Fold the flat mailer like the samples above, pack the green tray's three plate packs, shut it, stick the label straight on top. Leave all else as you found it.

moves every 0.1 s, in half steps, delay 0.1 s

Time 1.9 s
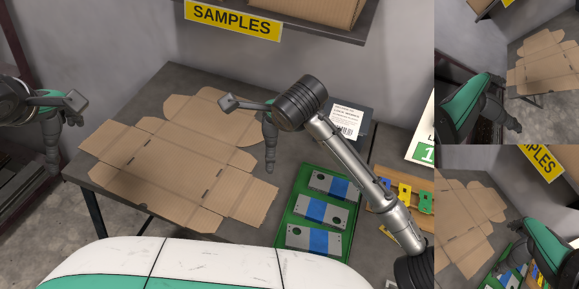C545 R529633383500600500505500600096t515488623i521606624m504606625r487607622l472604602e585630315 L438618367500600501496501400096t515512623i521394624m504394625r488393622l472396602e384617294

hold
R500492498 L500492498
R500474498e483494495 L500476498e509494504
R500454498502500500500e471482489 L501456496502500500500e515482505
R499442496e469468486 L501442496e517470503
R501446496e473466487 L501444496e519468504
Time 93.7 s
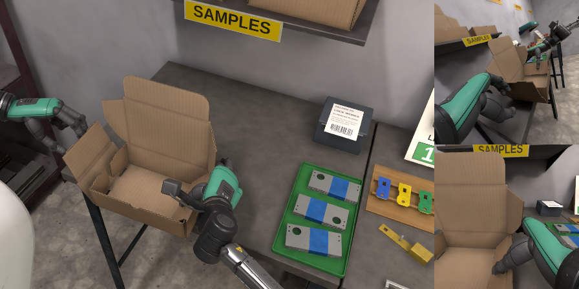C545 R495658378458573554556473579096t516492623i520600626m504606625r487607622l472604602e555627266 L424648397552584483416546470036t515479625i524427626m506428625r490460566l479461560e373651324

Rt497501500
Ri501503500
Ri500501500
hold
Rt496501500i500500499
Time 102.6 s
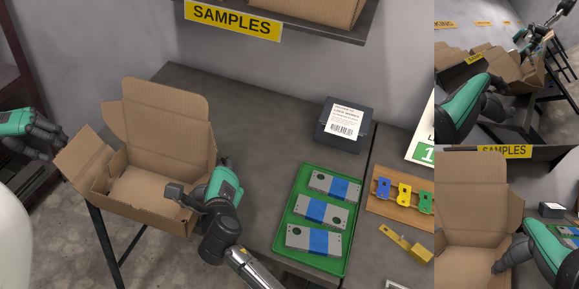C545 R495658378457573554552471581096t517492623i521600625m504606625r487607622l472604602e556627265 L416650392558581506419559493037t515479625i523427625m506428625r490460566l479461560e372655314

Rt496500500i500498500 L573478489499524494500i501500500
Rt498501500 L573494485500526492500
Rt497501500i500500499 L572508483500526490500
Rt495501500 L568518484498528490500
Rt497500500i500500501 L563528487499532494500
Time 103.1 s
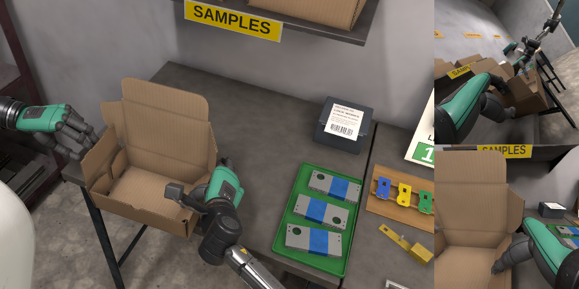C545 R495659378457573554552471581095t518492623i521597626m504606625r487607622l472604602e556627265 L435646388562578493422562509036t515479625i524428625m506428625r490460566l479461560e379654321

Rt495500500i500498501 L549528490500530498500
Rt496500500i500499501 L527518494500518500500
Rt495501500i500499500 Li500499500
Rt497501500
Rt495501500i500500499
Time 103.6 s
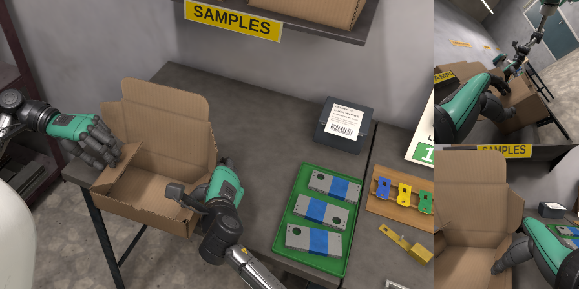C545 R496658378457573554552471581096t518491623i521599626m504606625r487607622l472604602e556627265 L445651386562576480427565523036t515479625i524429625m506428625r490460566l479461560e385652326

Ri500502499
Ri501504499 L502502500i499499501
Rt495501499i501506498
Rt494501499i501506498
Rt495500499i501506498 Li500498500
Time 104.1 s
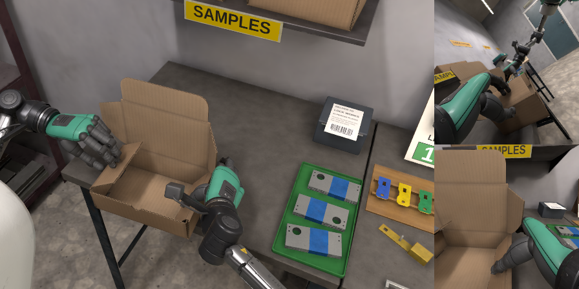C545 R496658378457573554552471580096t518492624i520599626m504606625r487607622l472604602e556627265 L445651386562576481427565523036t515479625i524428625m506428625r490460566l479461560e385653326

Ri501506498
Rt496500500i501507498
Rt495500500
Rt496500500i501504498
Rt495500499
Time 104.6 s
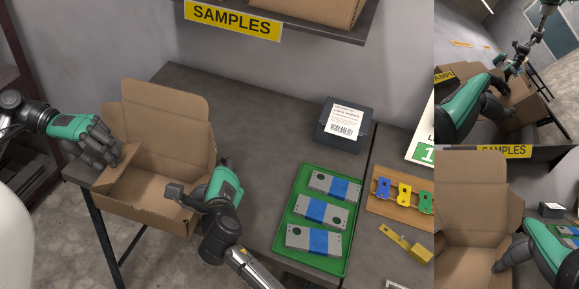C545 R495659378457573554552471580096t517492623i521607624m504606625r487607622l472604602e556627265 L445651386562576481427565523037t515479625i523427626m506428625r490460566l479461560e385653326

Rt496500499i500500499
Rt497500499i500499500 Li501500500
Rt496500500
Rt497499500i499496502
Rt495500500i499494503
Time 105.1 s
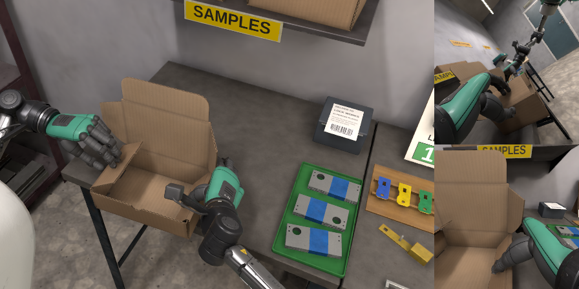C545 R495659378457573554552471580096t517493623i522608623m504606625r487607622l472604602e556627265 L445651386562576481427565523037t515479625i524427626m506428625r490460566l479461560e385653326

Rt496500499i499493502
Rt497499499i500494502
Rt495500499i500496501
Rt496500500
Rt500499500i500498500 Li500501500
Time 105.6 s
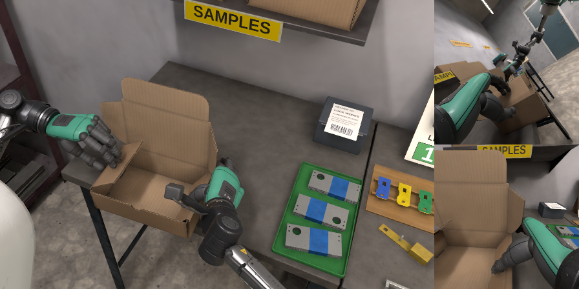C545 R495659378457573554552471581096t517492623i521600626m504606625r487607622l472604602e556627265 L445651386562576481427565523037t515479625i524427626m506428625r490460566l479461560e385653326

Rt497500500i500499500
Rt497500499 L504502499503500505500
L516510499507498517500
Rt494500499 L524514497512496528500i500501499
Ri500499500 L524514495513496536500i499501499
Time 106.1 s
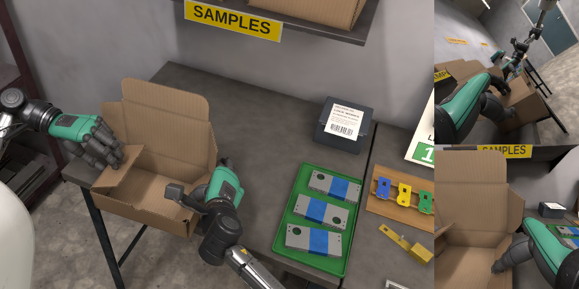C545 R495659378457573554552471581095t518493623i521599626m504606625r487607622l472604602e556627265 L446652386556581484423559524036t515479625i524428626m506428625r490460566l479461560e384652326

Rt500499500 L517512494516498538500m500499501
Rt500499500 L513512493518500537500i500499501
Rt496500500i500498501 L511514494518500537500t500498500i500499501
Rt495500499i500498501 L511514494521498534500
Rt494500499 L509516494526496529500t500497500
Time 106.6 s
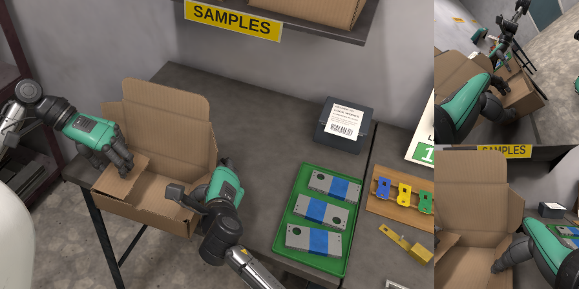C545 R496659378457573554552471581095t519493623i521598626m504606625r487607622l472604602e556627265 L448655385530595496409530528038t515481625i524427626m506428625r490460566l479461560e382650329

L509522494531494524500
Rt497499500 L507526493535494521500t500496499
Rt496500500i500499500 L507526493537496519500t500495499
L505522493532496516500e487510476
Rt500499500i501500500 L503514495520498510500t501494499
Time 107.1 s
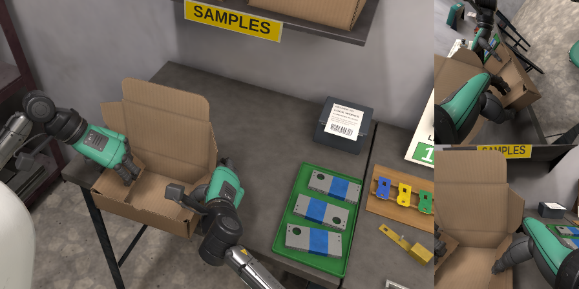C545 R496659378457573554552471580095t517492623i520598626m504606625r487607622l472604602e556627265 L450660385507596526404499528039t514481624i523427626m506427626r490460566l479461560e377650326

Rt496500499
Rt497500499 L502504500t502493499i501501499
Rt495500499
Rt500499500 Lt502493499
Lt502492499i500502500
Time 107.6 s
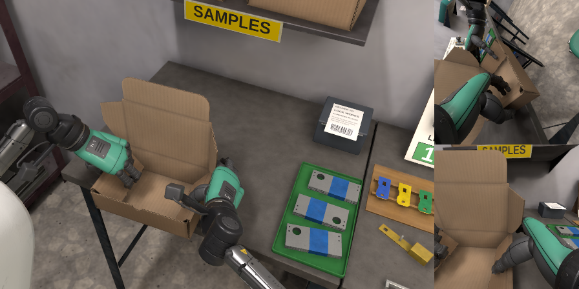C545 R495659378457573554552471580095t517493623i521599626m504606625r487607622l472604602e556627265 L450661385503595532404494527039t514481624i524427625m506427626r490460566l479461560e376651324

Rt496500500
Rt495500499
Rt494500499 Lt502491499
Rt497500500 Li500502500
Rt496500500
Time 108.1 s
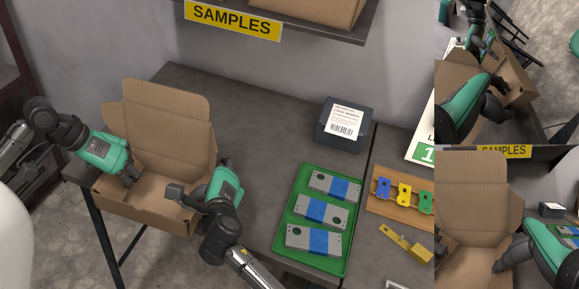C545 R495659378457573554552471580095t517493623i521599626m504606625r487607622l472604602e556627265 L449661385503595532404494527038t514480624i524427625m506427626r490460566l479461560e376651324

Lt502491499
Rt496500499 Li499503500
Rt496500499 Lt503490499
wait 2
Lt503490499
Rt498500500i501500500
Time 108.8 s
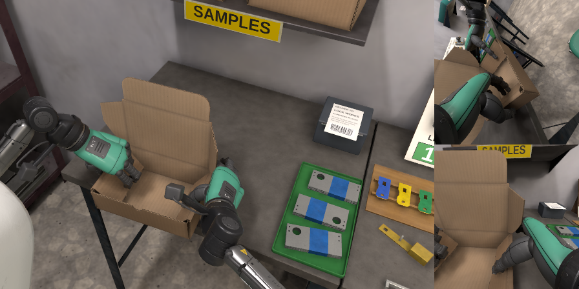C545 R496659378457573554552471580095t516493623i521599626m504606625r487607622l472604602e556627265 L449661385503595532404494527037t515479625i523428625m506427626r490460566l479461560e376651324

Rt496500500
Li500503500
Rt498499500 Lt503490499
Rt496499499i500499500
Rt498499499 Lt503489499
Rt496499499
Lt502490499i500504500m500502500
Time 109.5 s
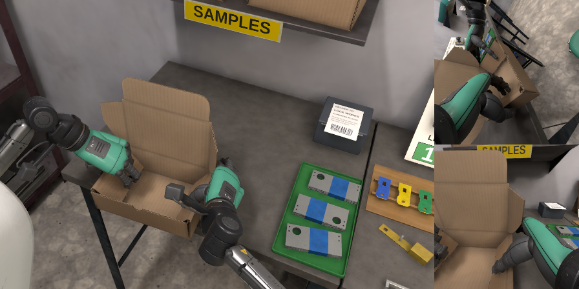C545 R495659378457573554552471581095t516493623i521599626m504606625r487607622l472604602e556627265 L449661385503595532404494527037t515479625i524428626m506427626r490460566l479461560e376651325

Rt501499500 Lt500496499i500502499m500506499
Rt497500500i501499501 Lt500498499
Rt498500500i501498501 Lm500506499
Rt499499500 Lt501485497i499506499m500504498r500500499l500500499
Rt496500499i500497500 Lt503466490i498514497m499512496r500500497l500500497
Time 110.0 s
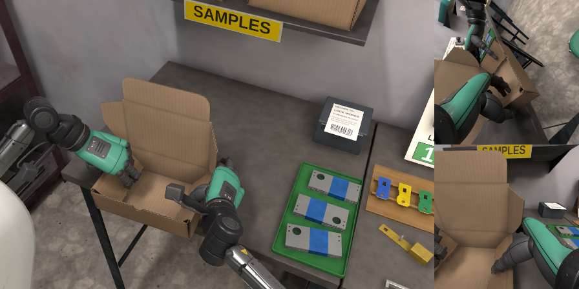C545 R496659378457573554552471580096t518492623i521600626m504606625r487607622l472604602e556627265 L450662384503595532404494527036t515481625i524429625m506431625r490460566l479461560e376651324

Rt495500499 Lt506451479i497522493m499519491l501500497
Rt496500499i500499500 L500500500497500496500t506453478i498520493m499517492r500500497
Rt497500500i502497501 L500500500497502495500t504462480i498517493m500515493r500500497l501499497
Rt498499500i502496502 L498500500498502492500t503463481i499517494r500500497
Rt497499500i503494502 L496500501498502492500r500500497
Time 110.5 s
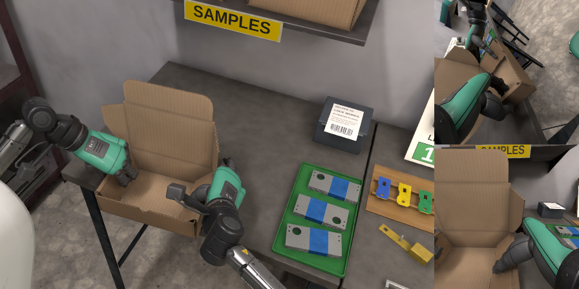C545 R496659378458573554552471580096t516493623i519602625m504606625r487607622l472604602e556627264 L449662385504595531404496527014t516467622i522439623m506439622r490460563l479461557e376651324

Ri503493502 L496500501498502492500r500500497l500500498
Rt499499500 L498498500496502491500t503465481i497515494m498514494l500500498
Rt499499499 L496498503496502491500t502466482r500499497l500500498
Rt497499499 L496500503498502492500
Rt497499499i503493502 L495500503498502492500i499517493m501515493l500499498
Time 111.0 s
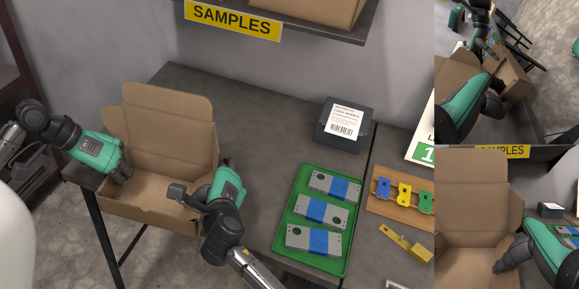C545 R497659378458573554553471580096t516493624i520601625m504606625r487607622l472604602e556627264 L448662385511595528404503529003t516462621i521443623m504443622r490460558l479460553e375652322

Rt498499500 L495500503498502492500i500517492m502516492r499499499
Rt497500500 L496500503498502492500
L498500502
Rt498501500 Lt501466481i496515493m497515492r500499499l500499500
Ri501495501
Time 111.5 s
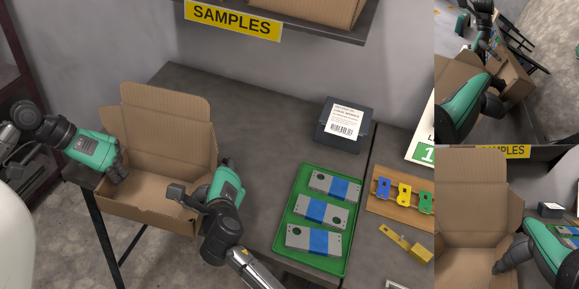C545 R496659378458573554552471580096t516492623i522599626m504606625r487607622l472604602e556627265 L447662385517595528405508530003t518462622i525444623m510444623r490458557l478459551e374652321

Rt497501500
Rt498501500i500496501 L500502500498500500500t500468483i496514493m496513493r500499499
Rt496501500 L500504502493500506500t499475488i497511495m496509495
Rt497501500 L501508504486500509500t498481492i498508497m497506497
Rt496501499 L501512506480500512500t498485495i499507497m498505498
Rt497500499 L503516505478498513500t498488496i500506498
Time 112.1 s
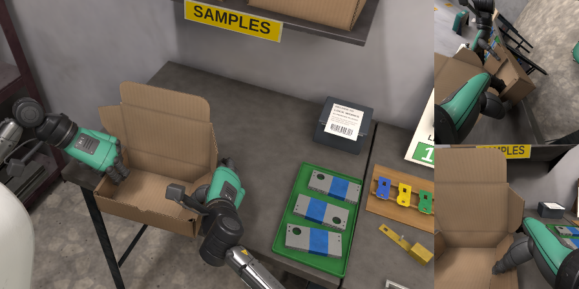C545 R496658378458573554552471580096t516492623i521600626m504606625r487607622l472604602e556627265 L447662385515596525405507530003t516462622i522443623m507443623r490457556l478458551e375652323

L501518506478498513500t498490497m499505499
Rt498500500 L501520506480500512500t498490497i500504499m499504499
Rt499500500 L501518506480500512500t500491497
Rt497501500i500496501 L499520506480500512500t500491497i499503499m500503499
Rt497500500 L499520506484498509500m500502499
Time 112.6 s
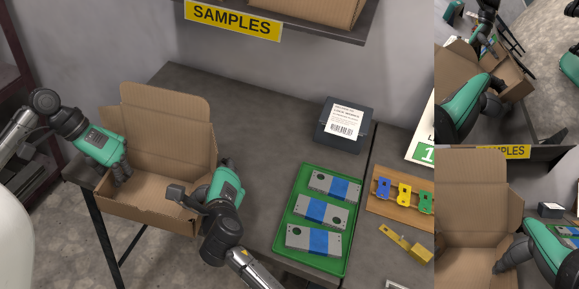C545 R496658378458572554552471580096t516492623i521600626m504606625r487607622l472604602e556627265 L447664385504600507404502529005t513464623i523443624m506443623r490456555l478458551e379648330

Rt499500500 Lt504489496i499501499
Rt497500500 L497522505
Ri500497501
Rt498499500 Lt503489497
Rt498499499
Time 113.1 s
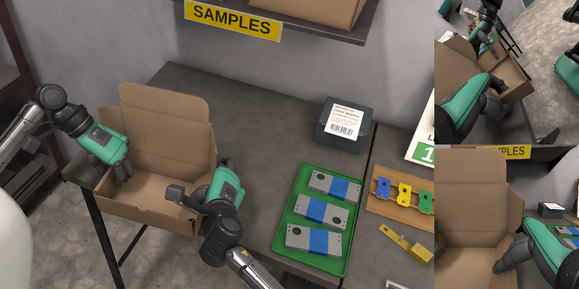C545 R496658377457572554552471580096t516493624i521600626m504606625r487607622l472604602e556627265 L447664385501600503404500528006t513464623i522443623m506444623r490457554l478458551e381647332

Rt496500499i501496501
Rt497500499i501497500
hold
Ri501499500
Rt497500500 Li500501500
Rt498499500i501497501
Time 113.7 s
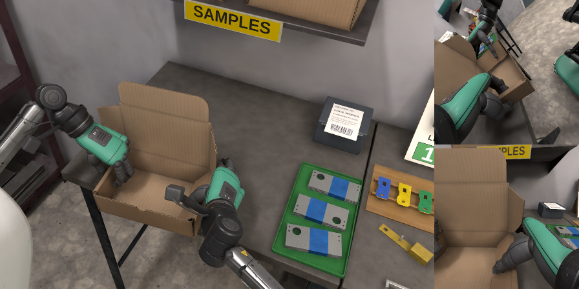C545 R496658377457573554552471580095t515493623i521601625m504606625r487607622l472604602e556627265 L447664385501600503404500529006t514464623i522443623m506444623r490457554l478458551e381647332

Rt500499500
Rt497499499
Rt498499499i500496501
Rt497499499
Rt499499500i500495501
Rt497499500
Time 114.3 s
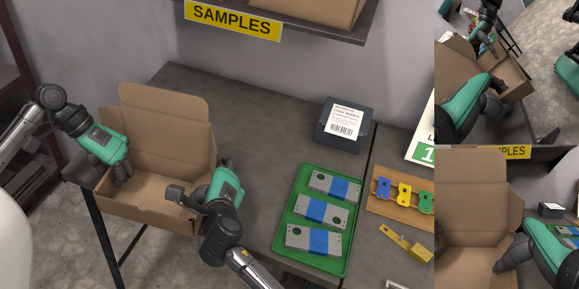C545 R496658377457573554552471580095t515493623i521600626m504606625r487607622l472604602e556627265 L447664385501600503404500528006t514464623i522443623m506444623r490457554l478458551e381647332

Rt498499500i501495501
Rt498499499i501495501
Ri501495501
Rt496500499i500494502
Ri500494502
Rt497500500
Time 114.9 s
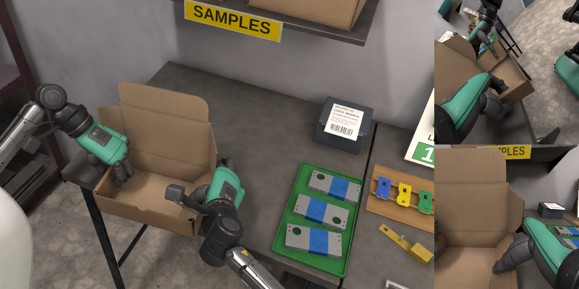C545 R496658377457572554552470580095t515492623i521599626m504606625r487607622l472604602e556627265 L447664385501600503404500528006t514464623i522443623m506444623r490457554l478458551e381647332

Rt500499500
Rt497500500i501494501
Rt497500500i501495501
Rt498500500i501496501
Rt497500500i501497501
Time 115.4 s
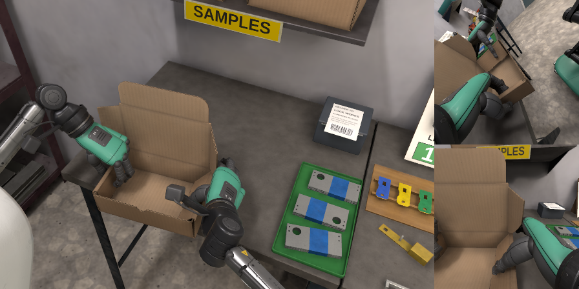C545 R496658377457572554552470580095t515492623i521598626m504606625r487607622l472604602e556627265 L447664385501600503404500528006t514464623i522443623m506444623r490457554l478458551e381647332

Rt498500500
Rt497500499i501497500
hold
Ri501498500
Rt497500500
Rt499500500i500497501
Rt497500500
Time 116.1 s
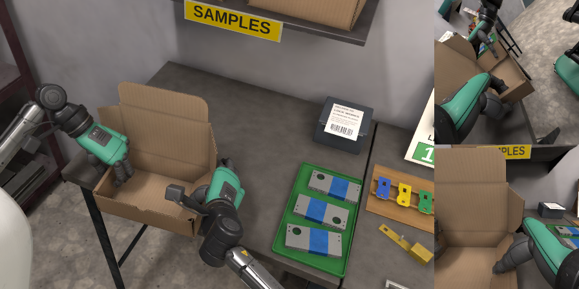C545 R496658377457573554552471580095t515493623i521599626m504606625r487607622l472604602e556627265 L447664385501600503404500528006t514464623i522443623m506444623r490457554l478458551e381647332

hold
Rt499499500
Rt497500499i501496501
Rt498500499
Rt497500499
hold
Rt498500500i500496501
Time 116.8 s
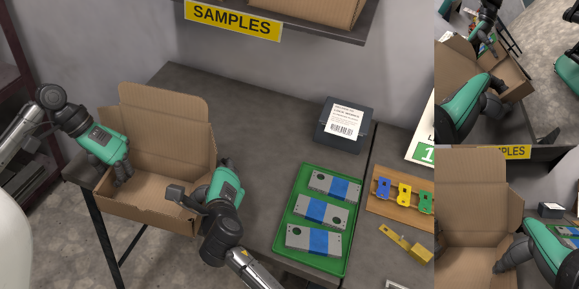C545 R496658377457572554552471580095t515493623i521599626m504606625r487607622l472604602e556627265 L447664385501600503404500528006t514464623i522443623m506444623r490457554l478458551e381647332

Rt502499500
Rt497500500i500495501
Rt497500500
Rt500499500
R499502504t496500500i501496501
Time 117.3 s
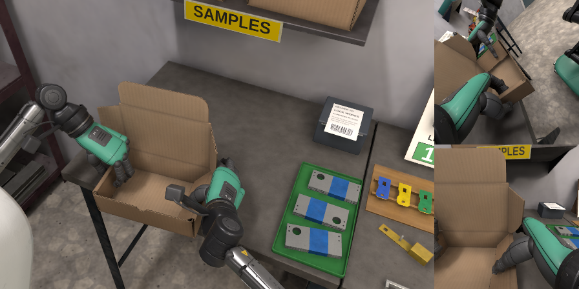C545 R496658377457572554552471580095t516493623i520598626m504606625r487607622l472604602e556627265 L447664385501600503404500528006t514464623i522443623m506444623r490457554l478458551e381647332

R504494507489496508500t497500499
R509484513479494518500t495500499i501496501
R513474516474494524500t497500499
R517470515475494526500t499500500 Lt503488496i500503499m500503499
R532456508475494519500t498500500i500507499
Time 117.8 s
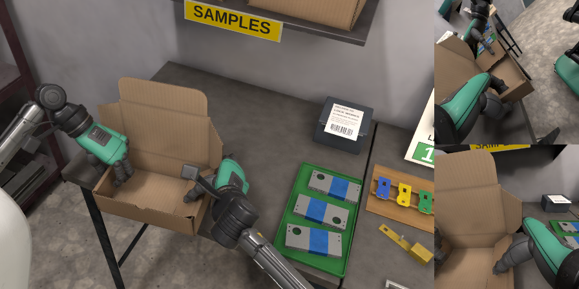C545 R497654379446573543552488585093t515492623i521594627m504606625r487607622l472604602e558622267 L447664385501600503404500528006t514464623i522443623m506444623r490457554l478458551e381647332

R551444500478494511500i500510498e528430496
R573450489487488495500t499500500i500510497
R592470481498480482500t501497501
R603486477503476475500t501496500
R601490475505476474500
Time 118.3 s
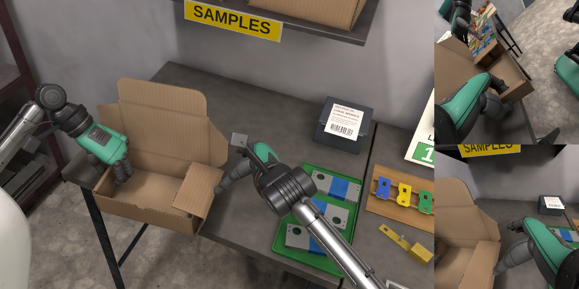C545 R514644375444577529543497590096t514491623i521602626m504606625r487607622l472604602e565607263 L447664385501600503404500528005t514464623i523444623m506444623r490457554l478458551e381647332

R566492485502484481500t501498500
R528498496502492491500
hold
hold
R501502504498500500500
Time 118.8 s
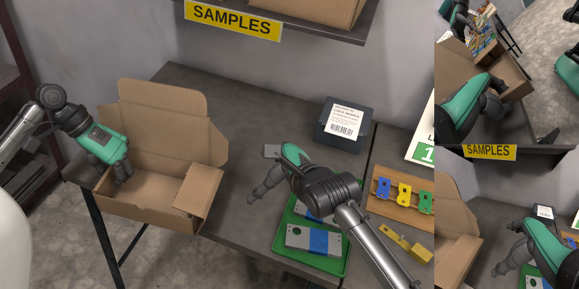C545 R525643372449582526533490594096t515488623i521601626m504606625r487607622l472604602e567603256 L447664385501600503404500528005t514464623i523444623m506444623r490457554l478458551e381647332

hold
hold
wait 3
R499504504
hold
hold
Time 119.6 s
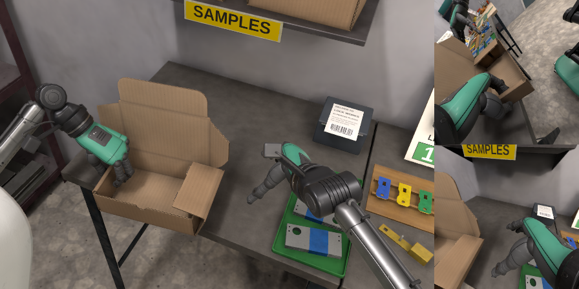C545 R525643372449582526533491594096t515488623i521601626m504606625r487607622l472604602e567603256 L447664385501600503404500528005t514464623i523444623m506444623r490457554l478458551e381647332

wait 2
Rr500496500
Ri501505499m501500500r500472499l501488505
Ri502505499m502500500r501445482l505457504
Rr502441456l507437481
Rr502462450l506449455
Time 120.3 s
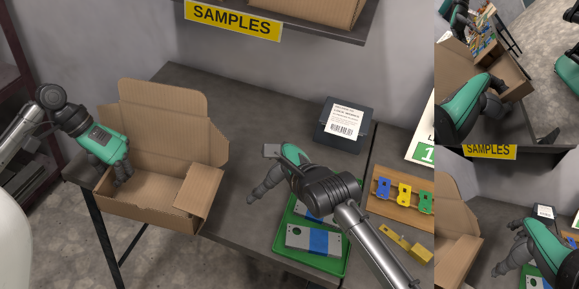C545 R525643372449582526533491594096t515488623i522605625m505606625r488578620l473589608e567603256 L447664385501600503404500528005t514464623i523444623m506444623r490457554l478458551e381647332

Rm501500500l502477457
hold
Rr501500498l500501492
R501502504500498498500t500507502i501498501m500498500r500500495l501500496
R502504502503488495500t500512502i501492501m500492500
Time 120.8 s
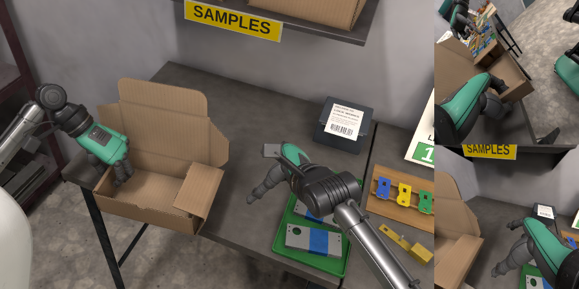C545 R525643372449582526533491594096t515488623i523604625m506606625r490540571l478539562e567603256 L447664385501600503404500528005t514464623i523444623m506444623r490457554l478458551e381647332

R504506497504474491500t500515501i500488500m500488500r500500496
R505506495505466487500t500511500i500489500m500488500
R505504495507464484500t500508499i500491499m500488500
R503506495507462486500t500510500i500489500m500488500
R503508495507462486500t500514500i500489500m500488500
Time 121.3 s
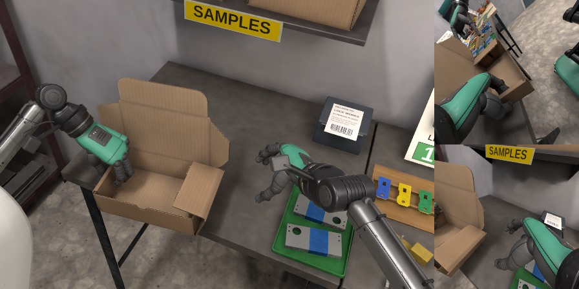C545 R526644370452586518509484598069t515506624i524589625m506590625r490540566l479539560e567603256 L447664385501600503404500528005t514464623i523444623m506444623r490457554l478458551e381647332

R503508495509462486500t500513500i500488500m500488500
R503508493510464488500t500510500i500490500m500488500
R501508494510464488500t500508499i500495500m500495499r500500499l500500499e498506509
R501508494510464488500t500498500i500499500m500499500r500501500
R501510494512462487500t500499500i500499500m500499500r500501500
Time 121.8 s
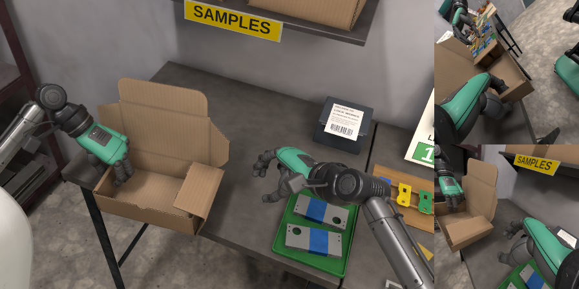C545 R527646368457590511475477594038t515522624i524574625m506575625r490540566l479539559e566606257 L447664385501600503404500528005t514464623i523444623m506444623r490457554l478458551e381647332

R499510494512462489500t501515497i499490498m500490498r500500499l500500499
R498512492513464491500t500501500i500498500m500498500r500499500l500500501
R498512492513464493500t500507499i500496499m500497499l501500500
R496512493515464495500t499493501i501504501m500503501r500500501l500500501
R494514493517464494500
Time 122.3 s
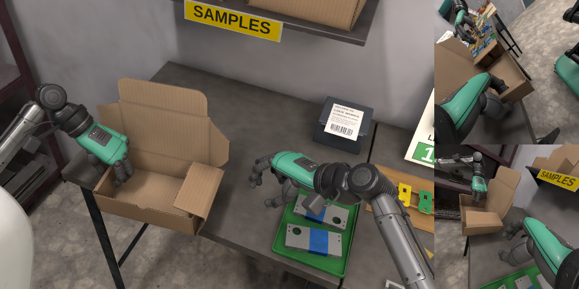C545 R526648365461592508448471580030t515526624i523570625m506571625r490540566l479539559e565610261 L447664385501600503404500528005t514464623i523444623m506444623r490457554l478458551e381647332

R492518491518466498500
R490518492519466502500
R488520492522468506500
R484522493524470509500
R482526491524474516500
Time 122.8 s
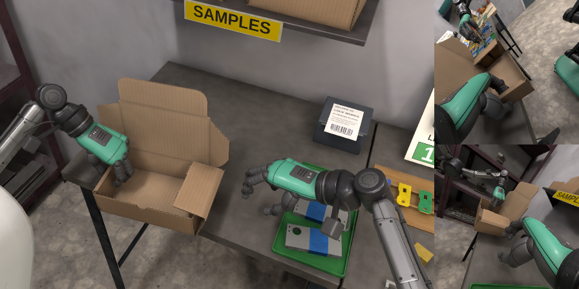C545 R524652362457589513426457552035t515522624i524572625m506572625r490540566l478539560e562615263 L447664385501600503404500528005t514464623i523444623m506444623r490457554l478458551e381647332

R482526491522476520500e482530510
R480528494522476520500e480530514
R481526496522478520500e477530519
R485520497515484513500
hold
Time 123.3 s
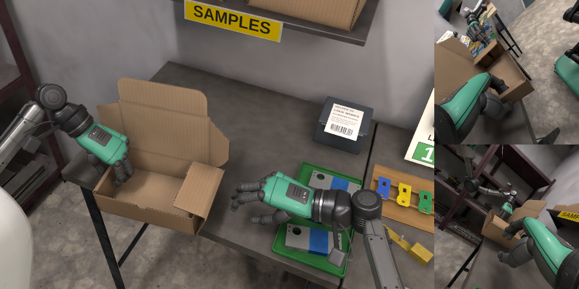C545 R519657360442579519426438528035t515522624i524572625m506572625r490540566l478539560e557623266 L447664385501600503404500528005t514464623i523444623m506444623r490457554l478458551e381647332

hold
R501502504500500500500
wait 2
R474496513
R448492523
R430488528500498500500 L496520503
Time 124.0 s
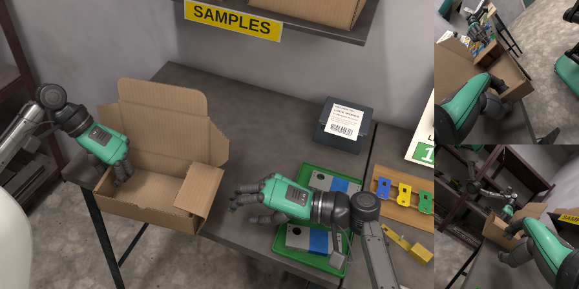C545 R517657360439577520427436524035t515522624i524572625m506572625r490540566l478539560e556625268 L447664385501600503404500528005t514464623i523444623m506444623r490457554l478458551e381647332

R432490528
R434490528498500498500e490498522
R438496525496500493500
R448500523495500485500
R457504521495500476500
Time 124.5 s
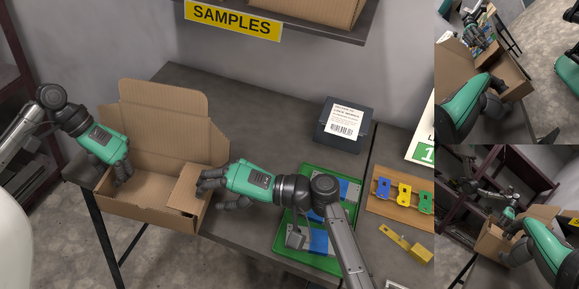C545 R500655366440578519426437523035t515522624i524572625m506572625r490540566l478539560e553625273 L447664385501600503404500528005t514464623i523443623m506444623r490457554l478458551e381647332

R473506516494502469500
R482508510492502463500
R487510507492502461500
R487510507494502460500t500501500
R487514507498502460500e506458521
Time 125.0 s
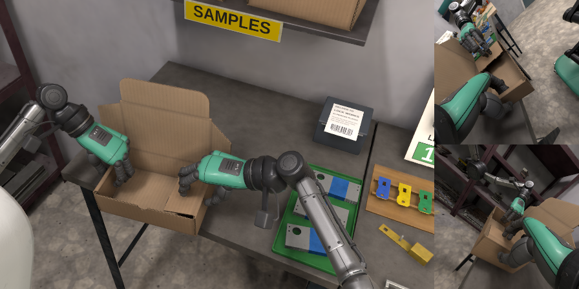C545 R494657369464592514412461527037t515520624i524572625m506572625r490540566l478539560e554619278 L447664385500600503404500528006t514464623i523444623m506444623r490457554l478458551e381647332

R487516505502504459500t500503500
R489520504509506462500m500501500
R488524502515506462500t500505500
R490526502519504463500
R490524502518504466500t501506500
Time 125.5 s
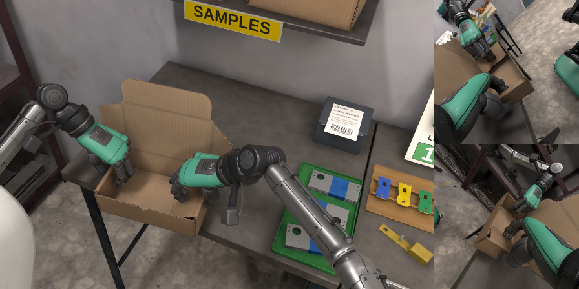C545 R493661369498598519405492530040t515518625i524572625m506573625r490540566l478539560e555610282 L447664385500600503404499529006t514464623i523444623m506444623r490456554l478458551e381647332

R492516502512502479500t501507499m500499500
Rt501508499i499500500
hold
Rt502509499
R495504505
Rt501504499m500495500
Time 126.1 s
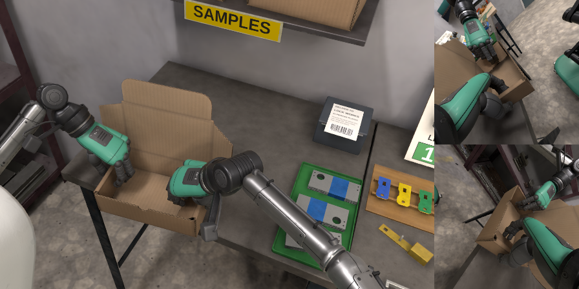C545 R493663369514595529405505531039t514518625i523573625m506572625r490540566l478539560e556608282 L447664385500600503404499529006t514464623i523444623m506444623r490456554l478458551e381647332

Rt501502500i501500500
Rm500495500
Rt501512498i500496499m500497499r500500499
Rt503531492i499487497m499490496r500500497l501501498
Rt505547482i498479494m499483492
R498502502t506549479i498481494m499482492r500500497l501500497
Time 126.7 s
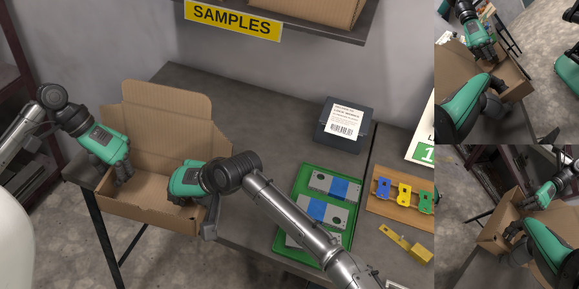C545 R493664369514595528405505531034t514519624i523569625m506567625r490540565l479539559e556608282 L447664385500600503404499529006t514464623i523444623m506444623r490456554l478458551e381647332

R494502501501498504500t506546478i498485495m500486494r500500497l501500498 Li500502500
R496502501502498508500m500488496r500500497l500500498
R500502500502498508500t505542479r500500497l500500498
R502504500502496508500m499487494r500500497l500500498
R504504499502496508500i498487495m499486493l500501498
